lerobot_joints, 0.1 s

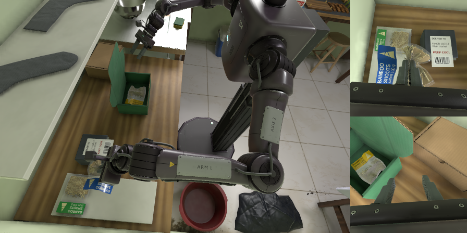R joints 29 61 -40 104 -44 -12 65, 562 -208 139, 53 46 -71, 64 -77 -1, 55. L joints 27 70 -21 89 -59 -16 82, 590 462 187, 59 -5 -81, -8 -100 0, 3. Torso joints 798. Base. Camera 395 626 824, -8 -53 -85, -100 -1 10
{"right_j1.pos": 29.0, "right_j2.pos": 60.9, "right_j3.pos": -39.7, "right_j4.pos": 103.9, "right_j5.pos": -44.5, "right_j6.pos": -11.7, "right_j7.pos": 65.2, "right_grip.pos": 50, "left_j1.pos": 26.6, "left_j2.pos": 70.1, "left_j3.pos": -21.1, "left_j4.pos": 88.5, "left_j5.pos": -58.6, "left_j6.pos": -16.1, "left_j7.pos": 81.5, "left_grip.pos": 3, "t1.pos": 798.2, "forward.pos": 0.0, "left.pos": 0.0, "turn_left.pos": 0.0}

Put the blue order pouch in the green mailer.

{"right_j1.pos": 29.0, "right_j2.pos": 60.9, "right_j3.pos": -39.7, "right_j4.pos": 103.8, "right_j5.pos": -44.5, "right_j6.pos": -11.7, "right_j7.pos": 65.2, "right_grip.pos": 50, "left_j1.pos": 25.6, "left_j2.pos": 70.3, "left_j3.pos": -20.2, "left_j4.pos": 97.2, "left_j5.pos": -60.0, "left_j6.pos": -18.9, "left_j7.pos": 87.0, "left_grip.pos": 4, "t1.pos": 798.1, "forward.pos": -0.1, "left.pos": 0.0, "turn_left.pos": 0.0}
